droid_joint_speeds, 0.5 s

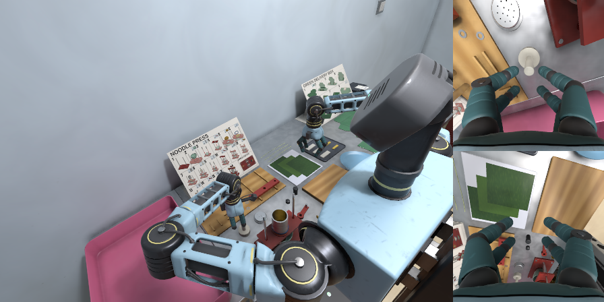R joints 104 68 -106 111 -87 85 30, 443 -298 176, 0 0 -100, -98 -22 0, 46, tips 18 -31 131, 19 31 131, -19 31 131, -19 -31 131. L joints 94 45 -110 111 -94 73 -138, 429 158 90, 1 0 -100, -91 41 -1, 29, tips 19 23 131, 19 -23 131, -19 -23 131, -19 23 131. Torso joints 691. Base. Camera -33 374 832, 71 -36 -61, -56 -81 -17

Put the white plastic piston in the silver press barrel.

[0.00, 0.00, 0.00, 0.00, 0.00, 0.00, 0.00, 0.58, 0.000, 0.000, 0.000, 0.000, 0.000, 0.000, 0.000, 0.000, 0.000, 0.000, 0.000, 0.000, -0.01, 0.00, 0.00, 0.00, -0.01, 0.00, 0.00, 0.82, 0.000, -0.008, 0.000, 0.000, 0.009, 0.001, 0.000, 0.008, 0.000, 0.000, -0.009, 0.001, 0.000, 0.000, 0.000, 0.000]
